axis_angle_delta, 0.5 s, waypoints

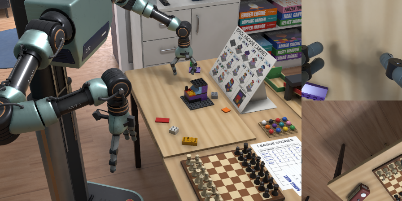R 350 -361 325, 0 0 -100, 0 100 0, 126, tips 0 -75 146, 12 74 147, -12 74 147. L 316 575 95, 1 0 -100, -91 -41 -1, 73, tips 0 46 146, 12 -44 146, -12 -44 147. Base. Camera 743 -1226 1107, -27 80 -54, 95 30 -3

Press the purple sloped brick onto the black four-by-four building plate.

right position: -0.2 0.2 0.1; rotation: -0.94 -0.32 -0.16 0.1
left position: -0.1 0.2 -0.1; rotation: -0.98 -0.10 0.15 0.2; gripper: 7.3; thumb: 0.0 0.0 0.0; index: 0.0 0.0 0.0; middle: 0.0 0.0 0.0
base: -9.1 9.2 -15.7
